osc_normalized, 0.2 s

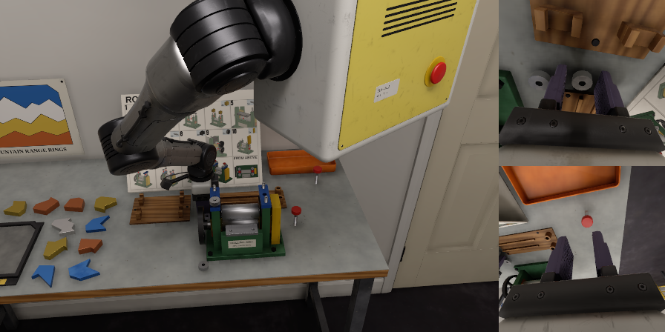R 369 -300 188, 0 0 -100, -52 -86 0, 30. L 443 65 19, 0 0 -100, 85 -52 0, 40. Base. Camera -422 521 830, 66 -48 -57, -59 -81 -1

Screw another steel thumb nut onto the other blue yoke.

[0.000, 0.000, 0.000, 0.000, 0.000, 0.000, 0.37, -0.001, -0.001, -0.005, 0.000, 0.000, 0.000, 0.15, 0.000, 0.000, 0.000]
